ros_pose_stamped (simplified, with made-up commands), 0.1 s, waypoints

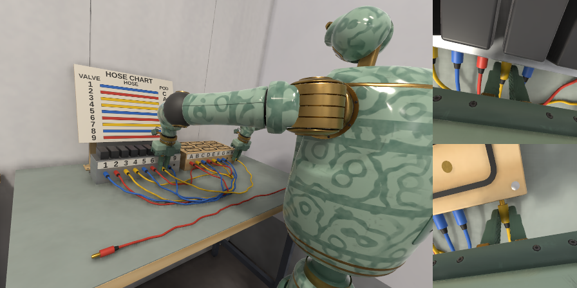R 627 -219 46, 27 -1 -96, -1 -100 1, 15. L 629 233 46, 16 0 -99, 0 -100 0, 15. Base. Camera -128 654 378, 71 -67 -23, -65 -74 15
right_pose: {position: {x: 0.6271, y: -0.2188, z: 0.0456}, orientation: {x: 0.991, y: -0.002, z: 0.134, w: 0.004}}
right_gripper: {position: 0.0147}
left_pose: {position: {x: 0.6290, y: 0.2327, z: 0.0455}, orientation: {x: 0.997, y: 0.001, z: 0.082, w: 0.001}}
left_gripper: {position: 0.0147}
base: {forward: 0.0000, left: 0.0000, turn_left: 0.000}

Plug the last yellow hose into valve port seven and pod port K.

right_pose: {position: {x: 0.6348, y: -0.2195, z: 0.0459}, orientation: {x: 0.990, y: 0.002, z: 0.139, w: 0.003}}
right_gripper: {position: 0.0000}
left_pose: {position: {x: 0.6366, y: 0.2321, z: 0.0446}, orientation: {x: 0.996, y: 0.005, z: 0.084, w: 0.001}}
left_gripper: {position: 0.0000}
base: {forward: -0.0003, left: 0.0000, turn_left: 0.000}
